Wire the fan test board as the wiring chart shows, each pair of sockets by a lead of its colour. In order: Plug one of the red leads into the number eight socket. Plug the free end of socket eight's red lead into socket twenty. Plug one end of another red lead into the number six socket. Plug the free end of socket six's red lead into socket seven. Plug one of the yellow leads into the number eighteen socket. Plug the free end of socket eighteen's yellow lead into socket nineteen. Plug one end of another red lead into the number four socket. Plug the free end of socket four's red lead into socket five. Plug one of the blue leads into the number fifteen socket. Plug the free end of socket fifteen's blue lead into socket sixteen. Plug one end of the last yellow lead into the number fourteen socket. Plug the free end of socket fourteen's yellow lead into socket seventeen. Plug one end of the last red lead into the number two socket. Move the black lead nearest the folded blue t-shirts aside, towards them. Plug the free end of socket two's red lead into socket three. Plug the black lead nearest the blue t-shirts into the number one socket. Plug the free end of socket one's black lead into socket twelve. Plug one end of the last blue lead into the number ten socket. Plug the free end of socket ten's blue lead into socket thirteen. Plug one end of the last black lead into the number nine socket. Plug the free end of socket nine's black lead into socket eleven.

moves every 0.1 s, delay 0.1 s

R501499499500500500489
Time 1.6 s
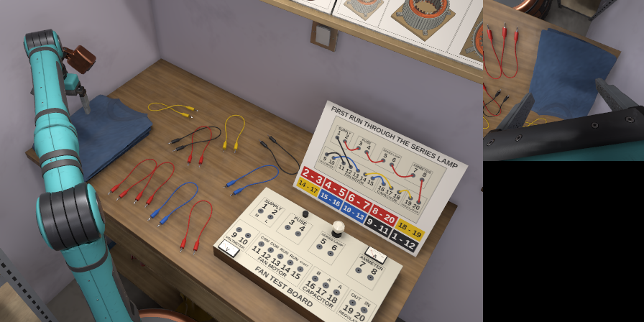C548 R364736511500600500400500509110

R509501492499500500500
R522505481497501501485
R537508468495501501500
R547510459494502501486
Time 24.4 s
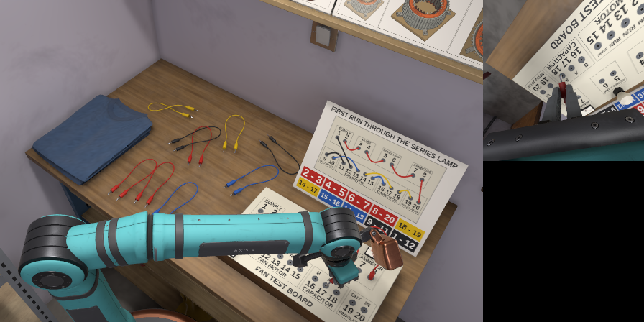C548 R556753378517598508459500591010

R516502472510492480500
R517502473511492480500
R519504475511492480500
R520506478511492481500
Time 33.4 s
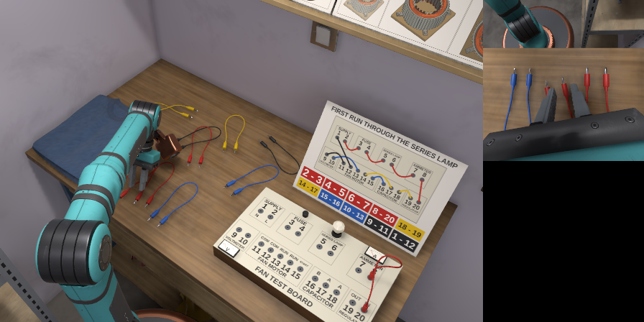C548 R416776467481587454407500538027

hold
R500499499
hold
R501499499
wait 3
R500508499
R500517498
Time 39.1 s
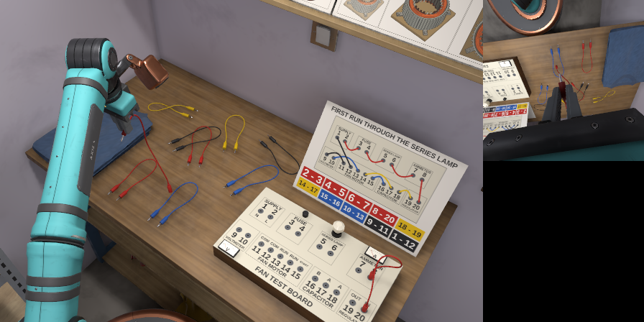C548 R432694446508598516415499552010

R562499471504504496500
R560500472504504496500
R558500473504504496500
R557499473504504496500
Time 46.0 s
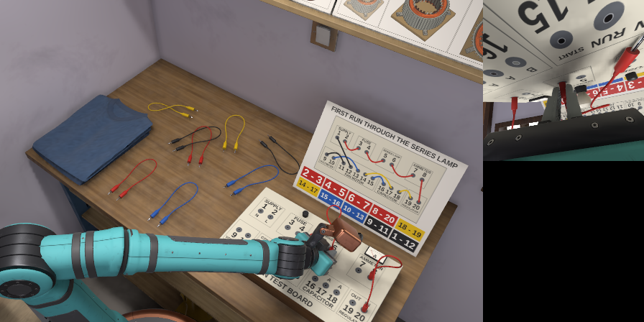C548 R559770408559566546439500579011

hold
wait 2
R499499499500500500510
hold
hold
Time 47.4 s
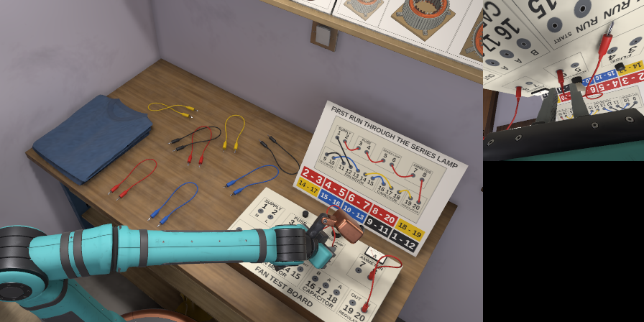C548 R555759407551577538440499580024

R492467496485505520500
R489469499485505520500
R485473504486505520500
R480481510486505520503
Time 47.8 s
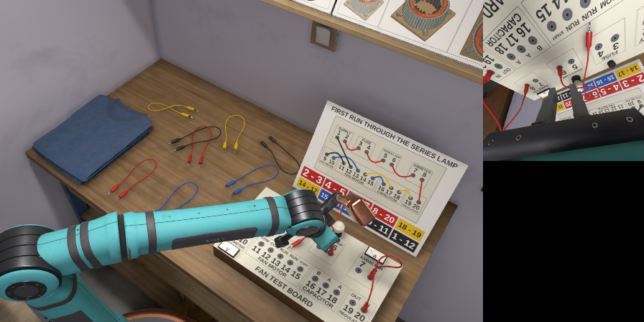C548 R552750406536590524445500583024

R475493514487505520500
R473504517487505521500
R473514517488505521500
R475520515488504521500
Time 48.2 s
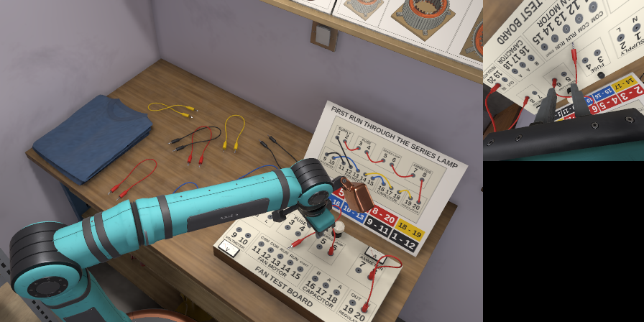C548 R544749412512599507451500587027

R478526511488504522500
R482529507489504520500
R487532505491503517500
R491528503494502513500
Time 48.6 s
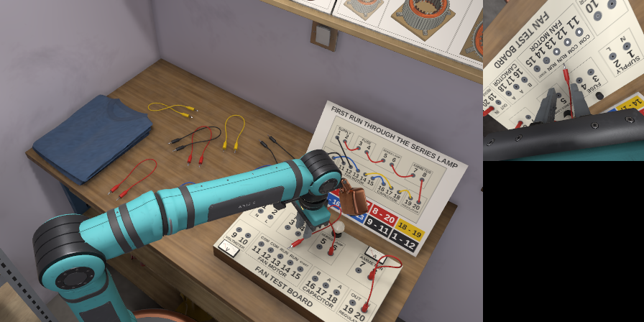C548 R538758415490599494455501589027

R494518501
hold
hold
hold
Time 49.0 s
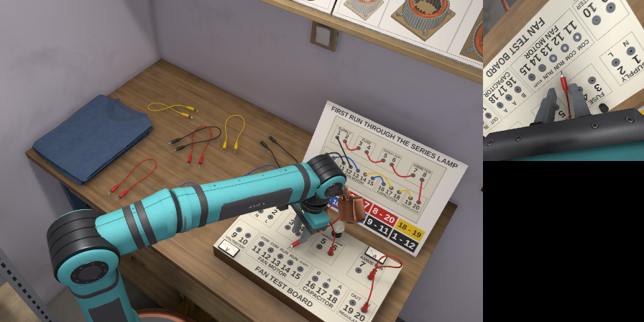C548 R536763415483598492456500590027

hold
R499508500
R499516500500499500500
R499521500
R499520499500499500500
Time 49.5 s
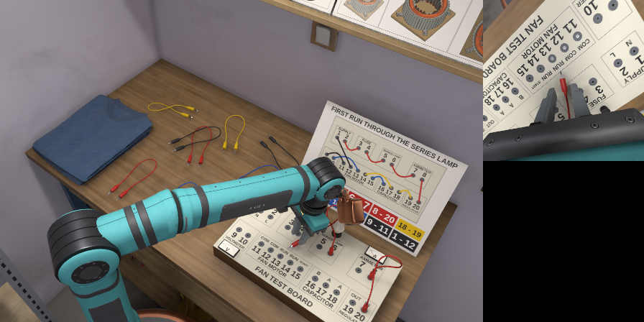C548 R536766415483598492455500589027

R498517499
R499514499
R499509499
hold
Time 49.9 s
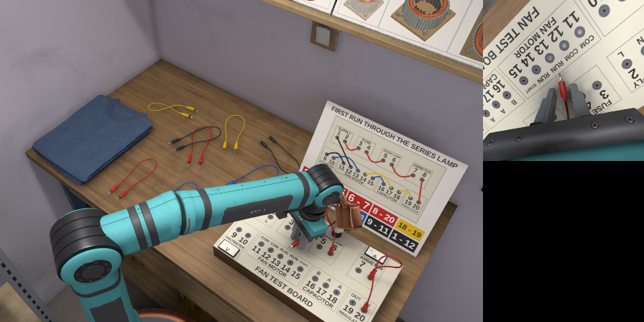C548 R536772415483598491455500589027

hold
hold
R499499499500500500474
hold
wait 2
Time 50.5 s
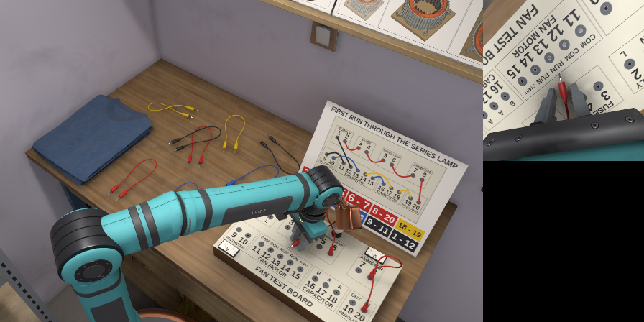C548 R536773415483598491455500589023

hold
hold
R499494500
R499486500
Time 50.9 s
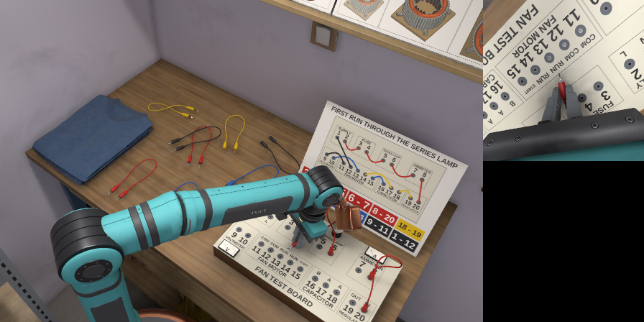C548 R536773415483598491455500589011

R499478499
R499472499
R499474499
R499483499
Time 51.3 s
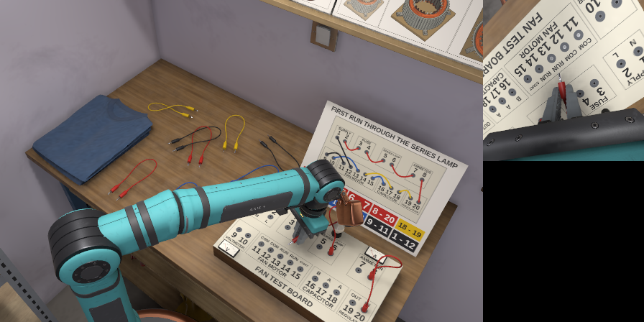C548 R536765415483598491455500589011

R499491499
hold
hold
hold
hold
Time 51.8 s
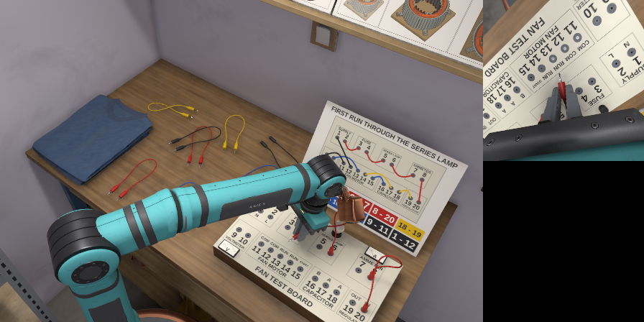C548 R536764415483598491455500589011

R506488496504498494500
R514478493507497487500
R522472489510496482500
R526474486511496480500
R531481484512496479500
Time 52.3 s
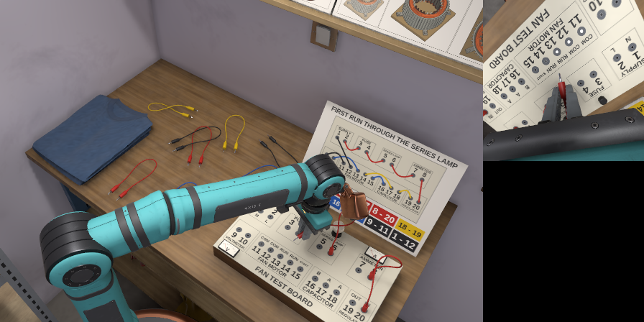C548 R541758413496600498452500588010

R534487482512496479500
R536492481512496479500
R537495481512496480500
R537497480513496480500
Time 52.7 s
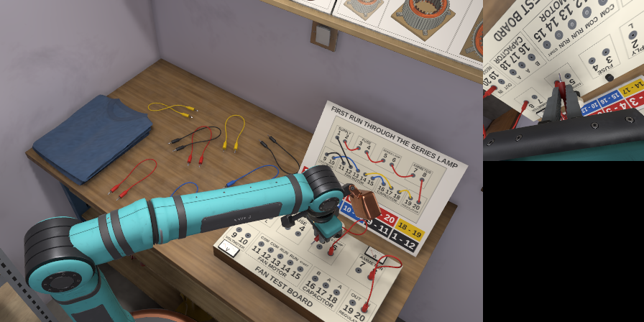C548 R552754408519598512448500585010

R537499480513496480500
R536501480513496480500
R536502481513496480500
R535506483514496480500
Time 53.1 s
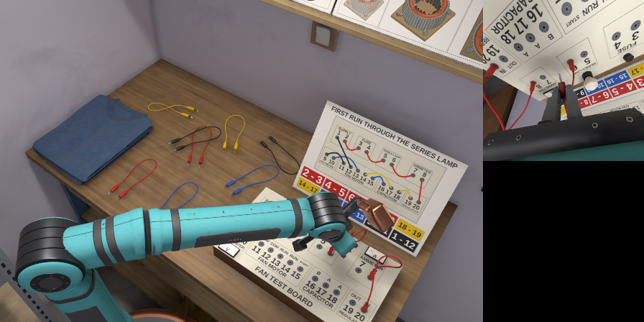C548 R563754402536590525444499583010

R533510486514496481500
R528517491513497482500
R522522496512497484500
R514524499508499489500
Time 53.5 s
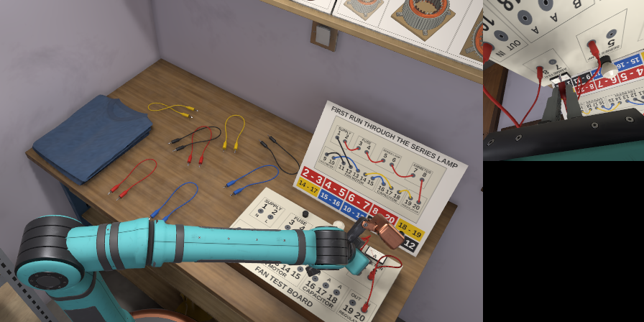C548 R575758398554573542439499579010

R508522500
R503515501
R501507501
hold
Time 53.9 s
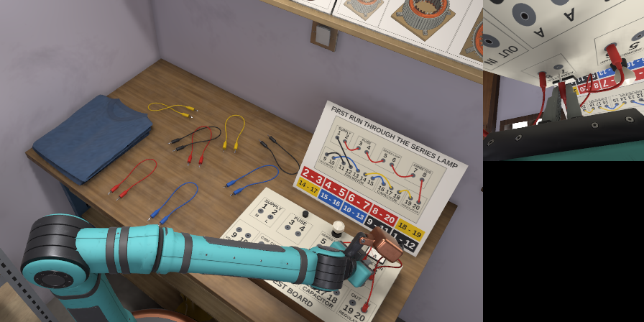C548 R579765398559567545439500579010

hold
hold
R499500499500500500505
R499502499
R499504499
